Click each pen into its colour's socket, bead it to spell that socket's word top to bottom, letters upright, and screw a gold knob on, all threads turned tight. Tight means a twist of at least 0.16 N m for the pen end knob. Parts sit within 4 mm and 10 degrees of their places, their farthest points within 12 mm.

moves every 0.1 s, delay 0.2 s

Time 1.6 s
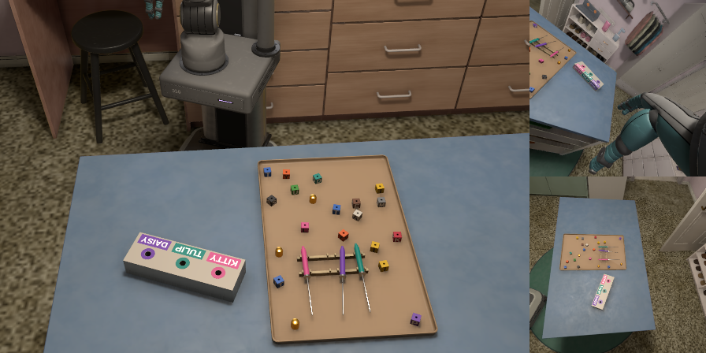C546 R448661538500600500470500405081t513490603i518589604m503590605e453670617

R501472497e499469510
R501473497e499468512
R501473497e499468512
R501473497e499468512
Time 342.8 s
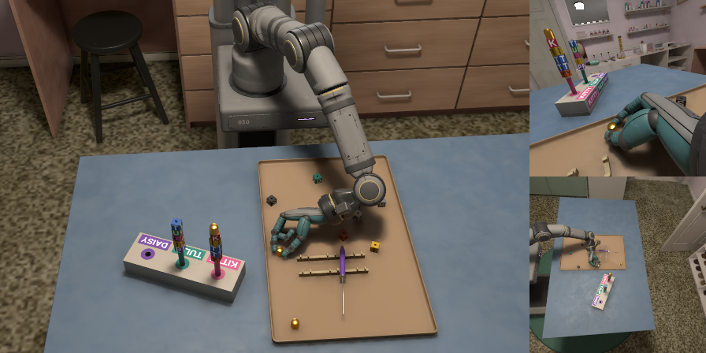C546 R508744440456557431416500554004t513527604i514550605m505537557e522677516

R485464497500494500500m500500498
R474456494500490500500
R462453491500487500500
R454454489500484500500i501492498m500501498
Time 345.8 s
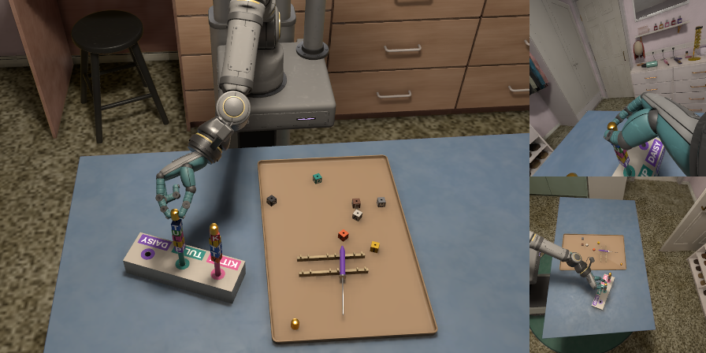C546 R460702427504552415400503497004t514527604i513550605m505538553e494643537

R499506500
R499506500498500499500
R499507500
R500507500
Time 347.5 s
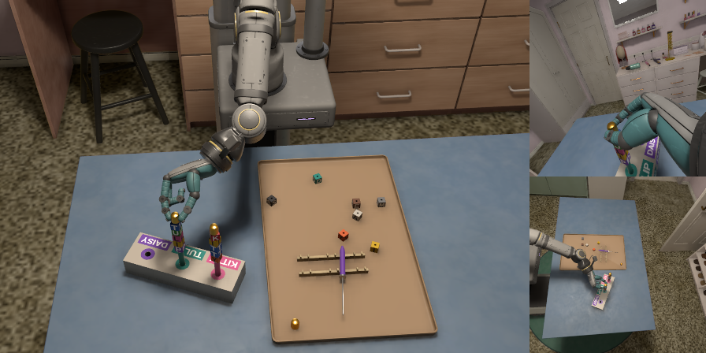C546 R461704427486549414402504519004t513527604i513550605m505538553e497646533

R502502499500523499500
R502502499500522499500
R502502499500521500500
R502502500500519500500
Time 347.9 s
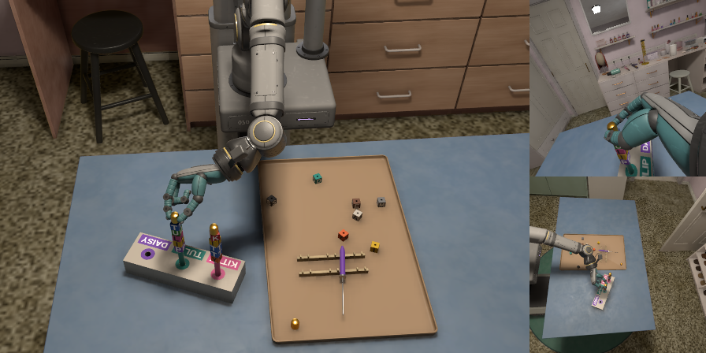C546 R461704427465549420409504542004t513527604i513550605m505538553e500651527

R501502500500517500500
R501502500500515500500
R501502500500514500500
hold
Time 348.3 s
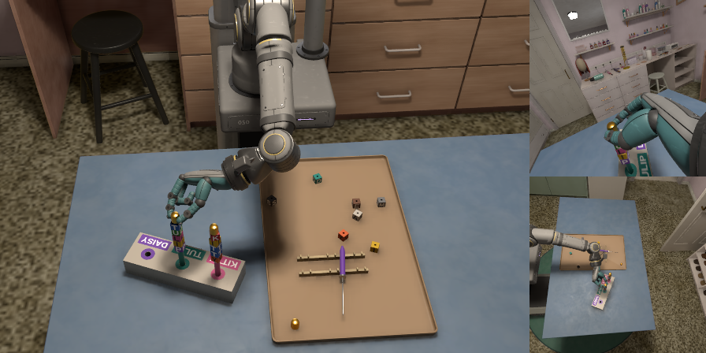C546 R461704427450549429420504560004t513527604i513550605m505538553e502658521

hold
R499502500500502500500
hold
hold
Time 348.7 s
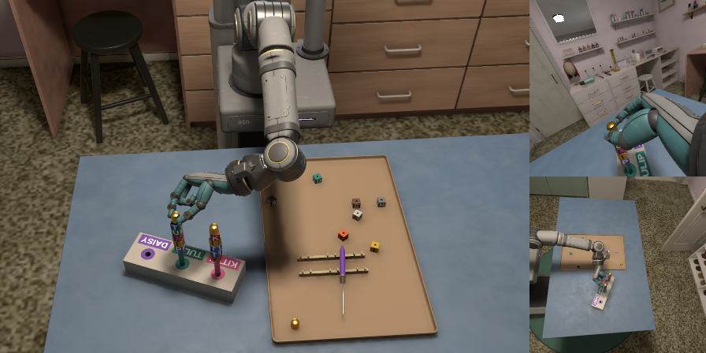C546 R461704428443549435426504568004t514527604i513550604m505538553e502664517

hold
hold
R499501500
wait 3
Rt500507499i501495499
R499502501499499501500t500501500i500499500
R499502501495495504500t500499500i500501500
R499503502490491508500t500499500i500502500
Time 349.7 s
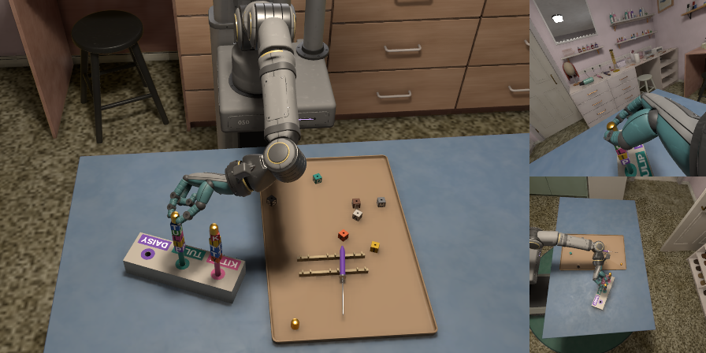C546 R461704427442549435427504568005t514526605i513550605m505538553e502664516

R500504502486487511500t500499500i500502500
R500504503484485512500i500502500
R500505503484485513500t500499500
R499505502484485513500
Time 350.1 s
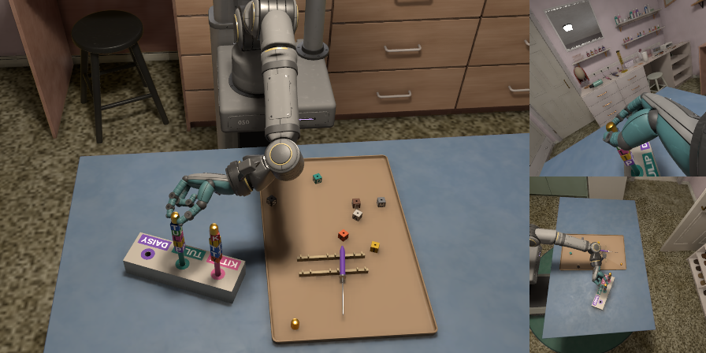C546 R461704428445537425420504560008t514525605i513552605m505538553e504661519

R499505502484485513500i500501500m500499503
R498505501484484512500t499499500i499502500
R498504501488481508500m500499506
R497503501493478504500t499499500i499502501m500500503
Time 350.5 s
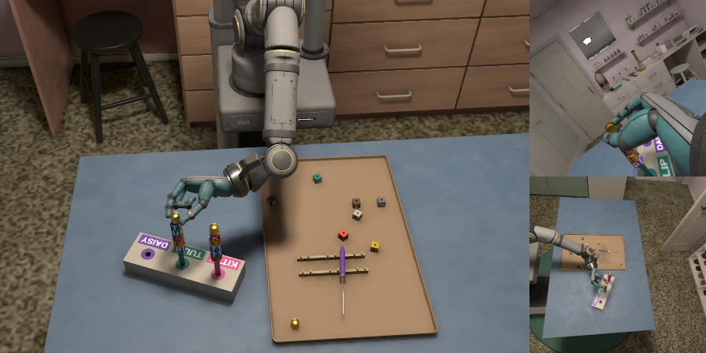C546 R461704428455515412411502546009t514524605i513553605m505538554e507658522

R496501501497476502500m500498504
R495501502500475500500m500499503
R495502501501475500500m500499503
R495502501501475500500
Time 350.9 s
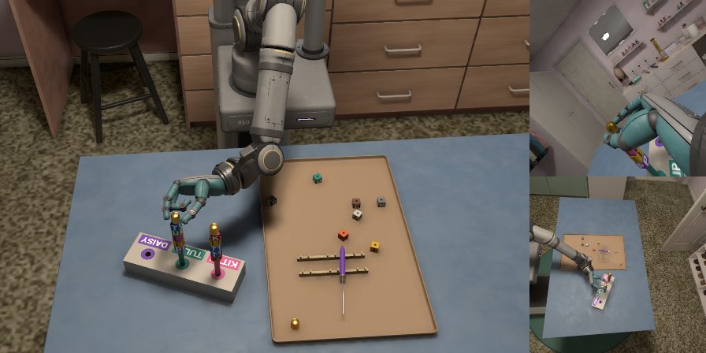C546 R461704428476505403403500524010t513523605i512556606m505536559e507656524

R496502500500474500500
R496502500500474500500m500501501
R496503500501474500500
R496502500501474500500m500501501
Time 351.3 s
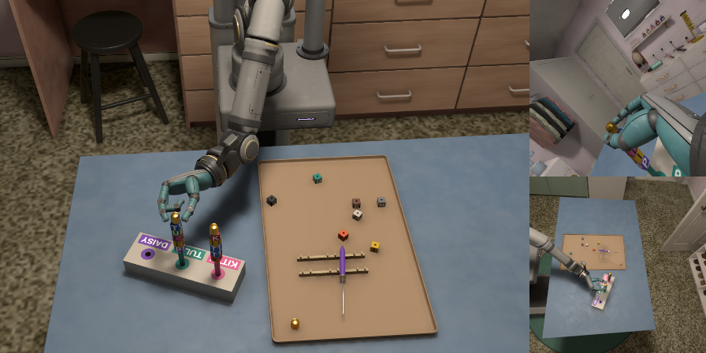C546 R460704428503505400400499497010t513523605i512556606m505535561e503651527

R496502500501474500500
R496502499501474500500
R496502499501474500500
R497502498500474500500
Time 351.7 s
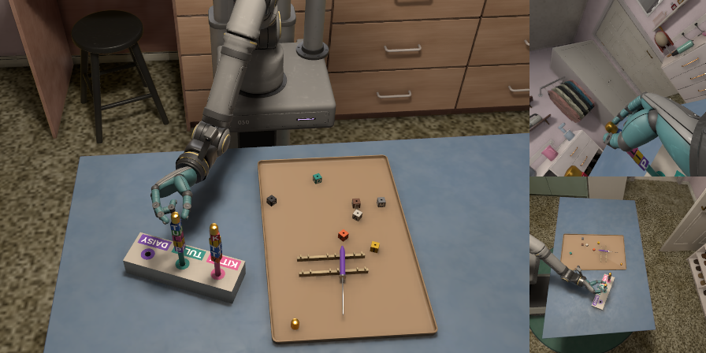C546 R460704428531505405405499469011t513523605i512556606m505536562e496650528

R497502498500474500500
R497503498500474500500
R497502498501474500500
R497503498501474500500e481515490
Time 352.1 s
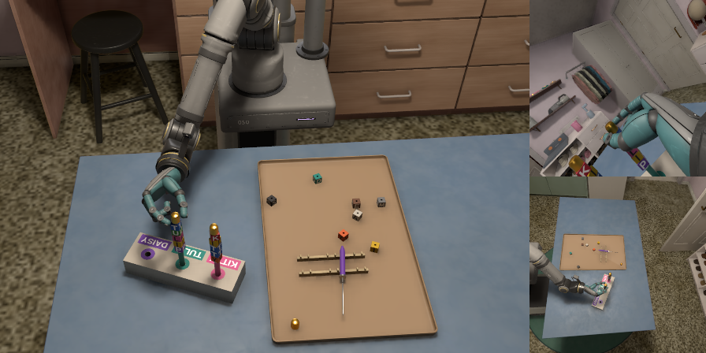C546 R460704427556505417417499444011t513523605i512556606m505536562e488651527

R497502498501474500500
R497503498501474500500
R497502498500474500500
R497502497500475500500
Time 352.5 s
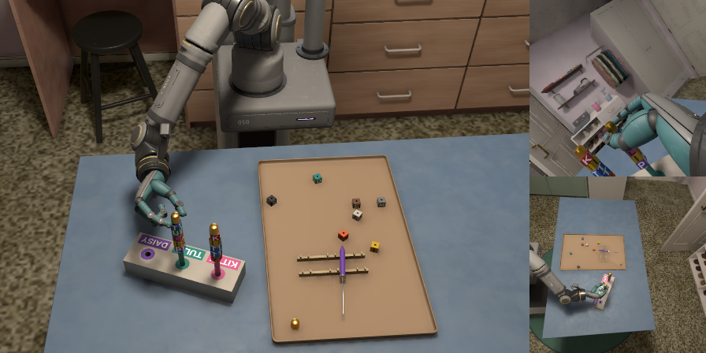C546 R460704427576505436436500423011t513523605i512556606m505536562e481656524

R497502497500475500500
R498502497501476500500
R499502499501482500500
hold
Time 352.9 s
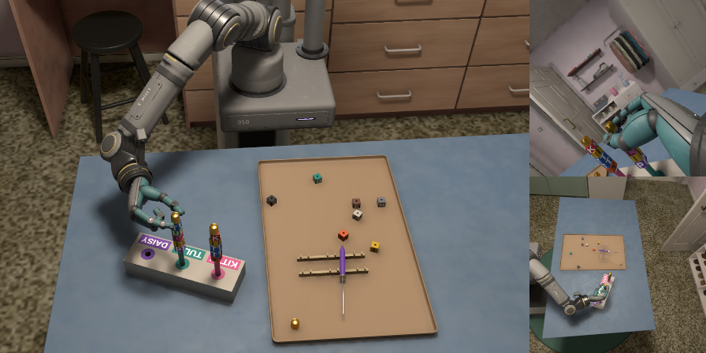C546 R459704427591505459459500409011t513523605i512556606m505536562e474665519

hold
hold
hold
hold
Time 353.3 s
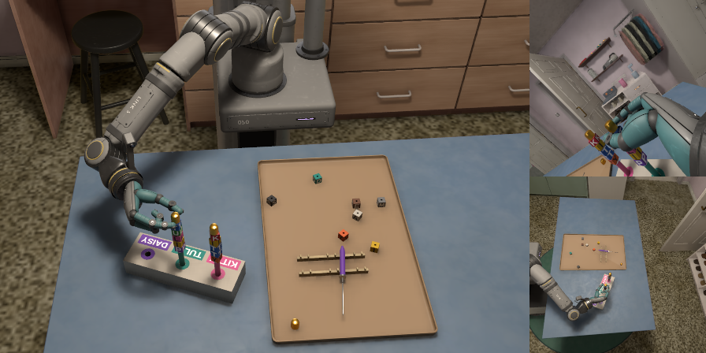C546 R459705427596505471471500404011t513523605i512556606m505536562e470672517

hold
hold
R501502500
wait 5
Re494496505
Re489494509
Re487494510
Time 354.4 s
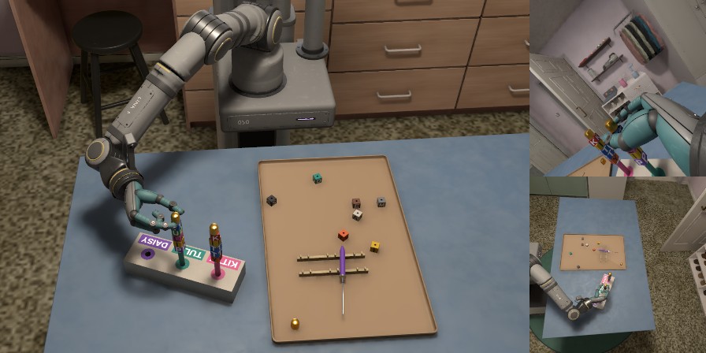C546 R460705427596505471471500404011t513523605i512556606m505536562e470672517

R500500500
hold
hold
hold
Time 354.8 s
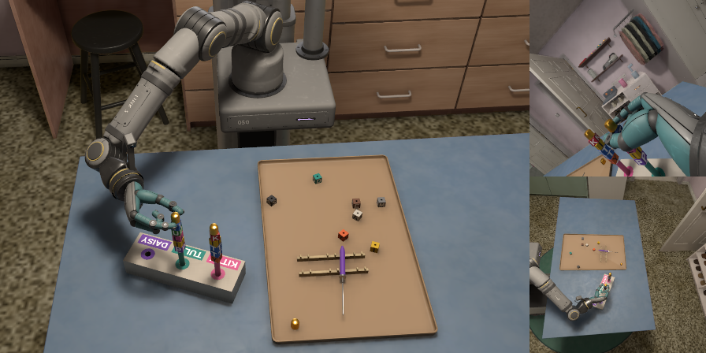C546 R460705427595505471471500404011t513523605i512556606m505536562e467671519

hold
Rt500505500i501494500
R500501501500502500500t500504499i501494498
R500501501499508500500t500502500i500496499
R501500502499516500500t500501500i500496499
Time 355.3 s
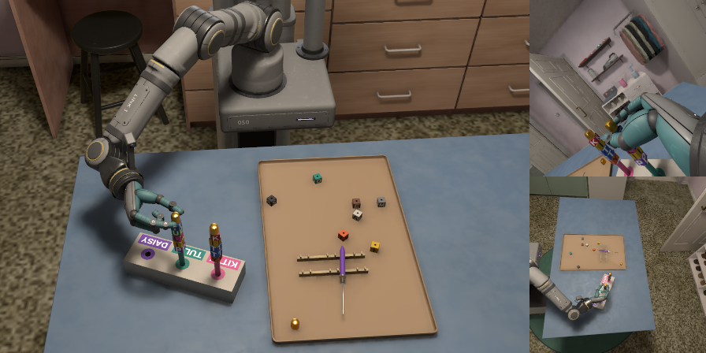C546 R460705427596505471471500404007t513525605i513554606m505536562e466671520

R502500504499530500500t500505499i501492499m500500499
R504499506499542500500t501509497i502488497m500500497
R507500507500551500500t501511496i502489496
R508501508501555500500t502511497i502489496m500500497
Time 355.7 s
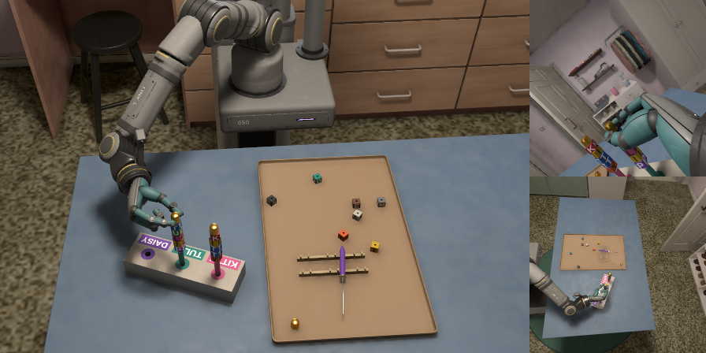C546 R459704427588504452452499412004t512527604i513551606m505536561e469664522

R509502507501556499500m500500497
R509502506501555499500
R509502504501554499500m500500497
R509501502501555499500
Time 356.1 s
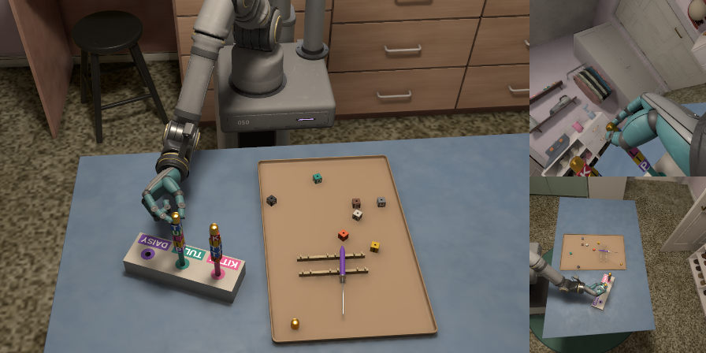C546 R460704427546504411411499454003t511528604i513550605m505537558e482651529

R509501501501555499500
R509501500500555499500t504510497m500500498
R509502500501550499500
R507503500501540499500
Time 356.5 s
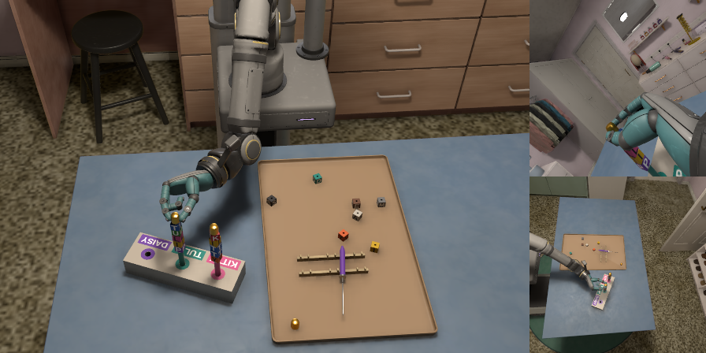C546 R460704428490504401401499510003t511528604i513550605m505537555e495651527

R505502500501526499500m500501499
R502502500500509500500
R499501501499492500500t502506498i501493498
R496500501499474501500t500501500i500499500m500499500
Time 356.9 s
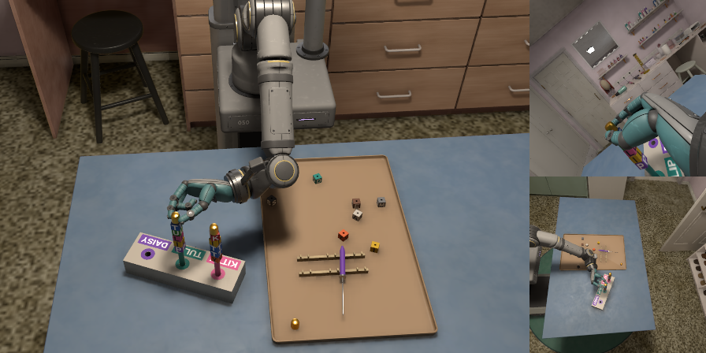C546 R461705428451506413413500549003t513528604i513550605m506537553e502660519

R493500502499460500500t499499500i500501500
R492501502500451500500t500498500i500501500
R492503502501447499500t500498500i500501500
R492505502502446499500t500497500i500502500
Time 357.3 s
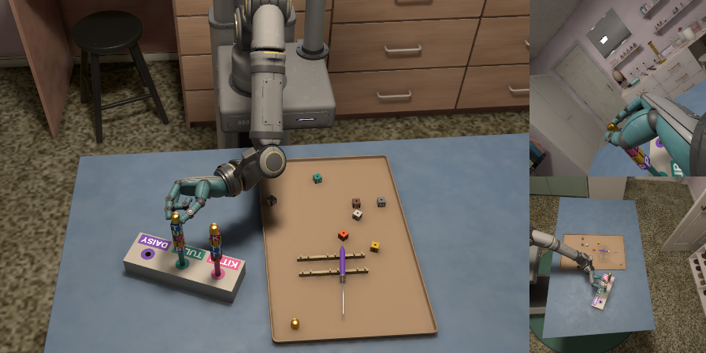C546 R461703427483503401401499517006t512526604i513552606m506537553e499653525

R492505501503447500500t500497500
R492505500503446500500i500502499m500500502
R492505498502444500500m500500505
R492505497502442500500t501500500i500502500m500500505
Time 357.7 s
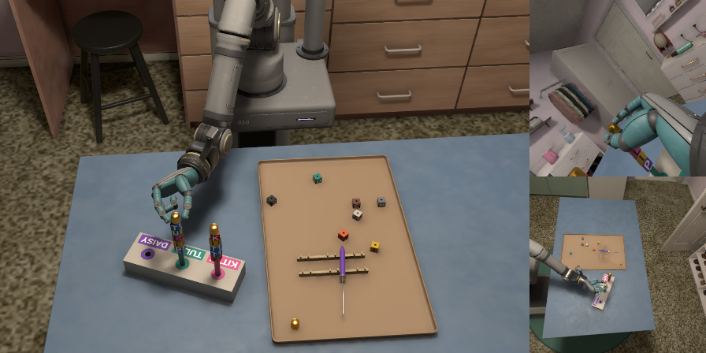C546 R460703427533503406405499467009t512523604i513554606m506537553e490649529

R492505496502441500500i500501500m500500505
R493505498502447500500t501505500i500496500m500500505
R494506499502457501500
R497505501502476501500i500496500
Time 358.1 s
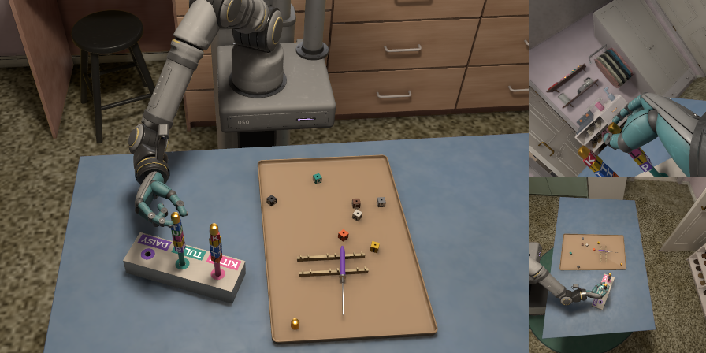C546 R460703426581504442442499419010t512523604i513556605m506536559e475656526

R500503502501496501500i500498499
R502501503500518500500t500506498i500494498m500500498
R504499504499536500500t500509497i501490497m500500497e530454520
R506500506499548500500t501509497e540448525
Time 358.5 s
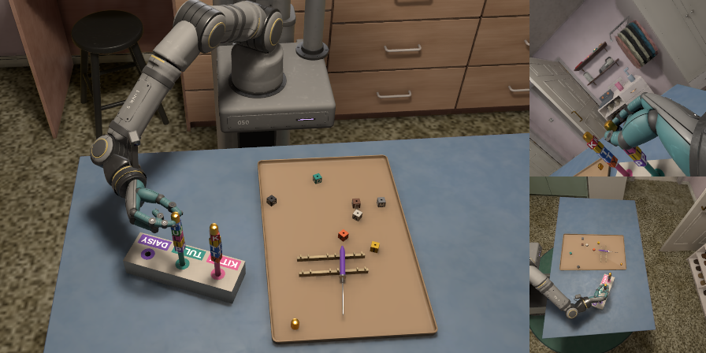C546 R459705427593505463463500407005t513527604i513552605m506536562e467668521

R507501507500555500500m500500497e546453524
R508502507501556500500e548464519
R508502506501555499500m500500497e549477512
R509502505501554499500t503509498
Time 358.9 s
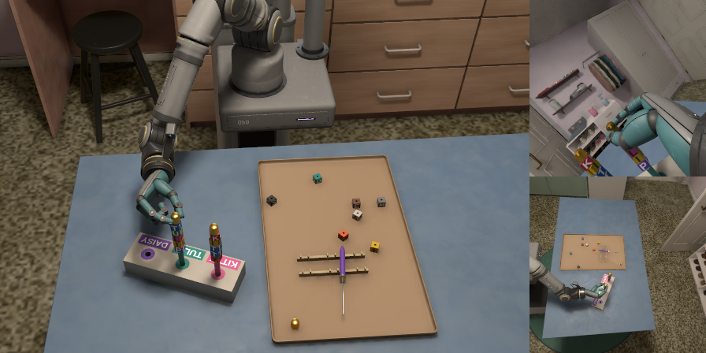C546 R460704427564504423423498436003t511528604i513551605m506537558e477654527

R509501503501555499500
R509501501501556499500m500500497
R509501500501556499500
R509502500500554499500
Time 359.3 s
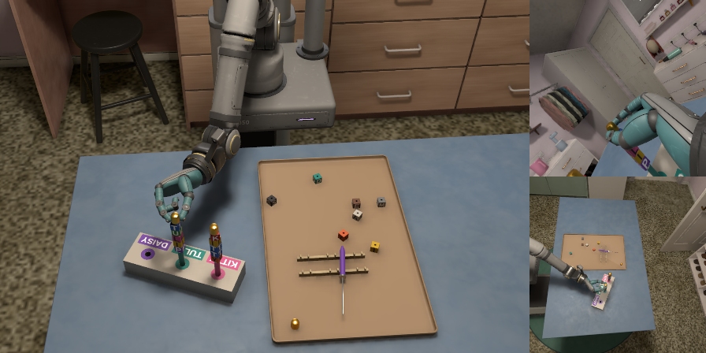C546 R460704428511504401401499489003t511529604i513551605m506537556e491649529

R508503500501544499500
R506503500501532499500t504508497m500501499
R503502501501515499500
R500502501500500500500t502507498i501492498
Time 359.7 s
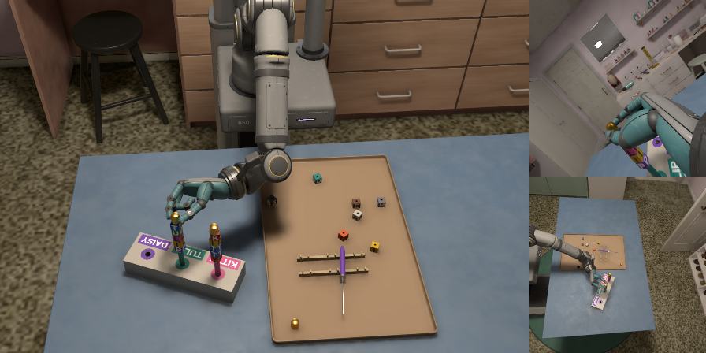C546 R461704428455505411411500545003t512529604i513551605m506537553e503660520

R497500502499481500500t500503499i500497499
R494500502499465500500t499500500i500501500m500499501
R492500502500454500500t499499500i500501500
R491502502501448500500t500498500i500501500
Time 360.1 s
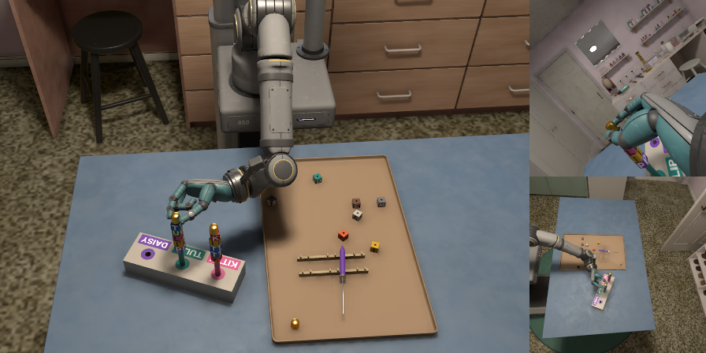C546 R461704428460504409409500540004t512528604i513552605m506538553e503660520

R492504502502446500500t500497500i500502500
R492506502503446499500t501497500
R492506501503446499500
R492505499502445500500m500500504
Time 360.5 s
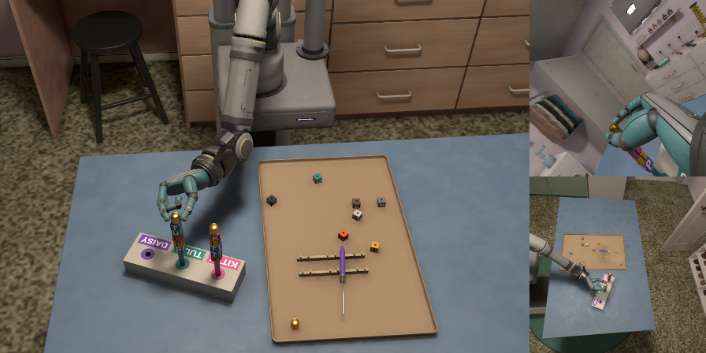C546 R461703427513503401401498487007t511526604i513554605m506537554e495650528

R492505498502443500500t501499501m500500505
R492505497502441500500t501499501m500500502
R492505497502444500500m499500504
R494506498502453500500t500499500m499500504
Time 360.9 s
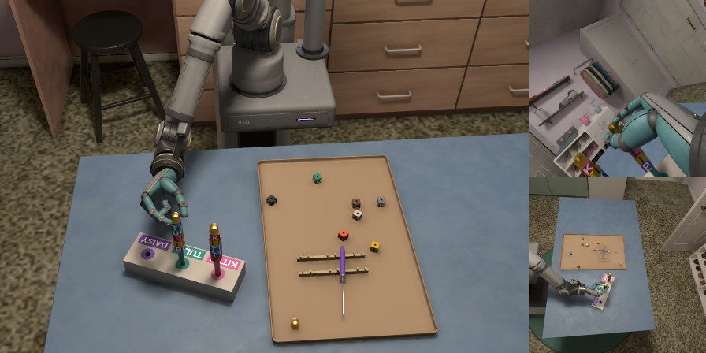C546 R460703427566504425425498434010t512524604i513555605m506536558e481652528

R496505499502465501500i500501500
R498504500
R499502500501490500500m500500501
R500502500
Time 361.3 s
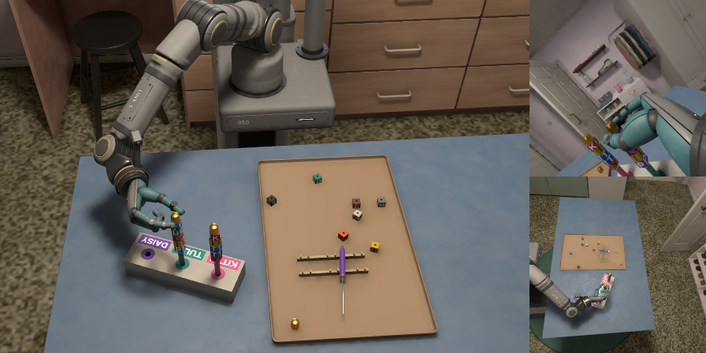C546 R460704427594505466466500406011t513523605i513556606m505536561e468667521

hold
hold
Rt500502500i500498500
R500501500500502500500t500505500i500494500
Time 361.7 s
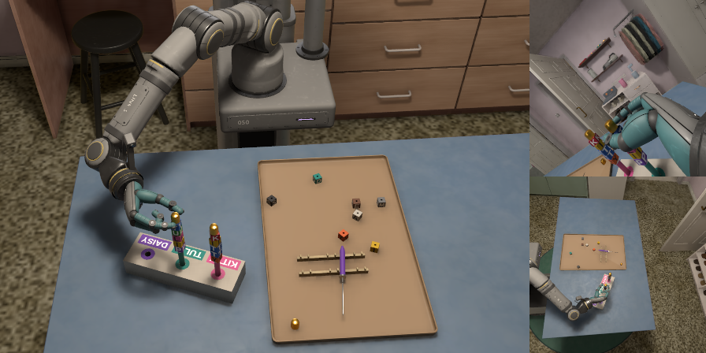C546 R460705427596505471471500404011t513522605i513557606m505536562e466671520

R500500501499508500500t500505500
R501500502499516500500t500504499i500495499
R503499504499530500500t500507498i501493497m500500498
R505499505500542500500t501510497i502490496m500500497
R507500507500552500500
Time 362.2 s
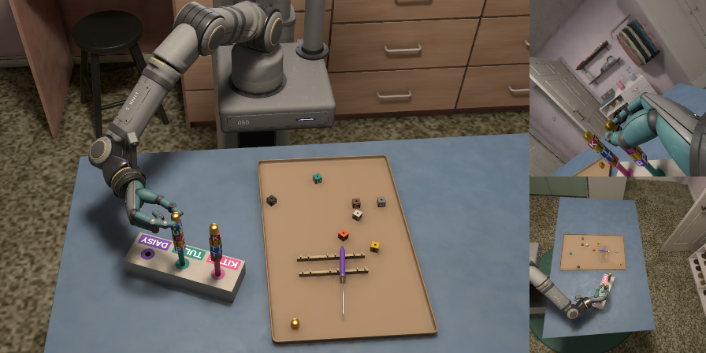C546 R459705427593505464464500407005t513527604i513552606m505536562e467668521

R508501507501556500500m500500497e548457523
R509502507501556500500t503510497i501492498
R508502506502554500500m500500497
R508502504501554500500t504509497
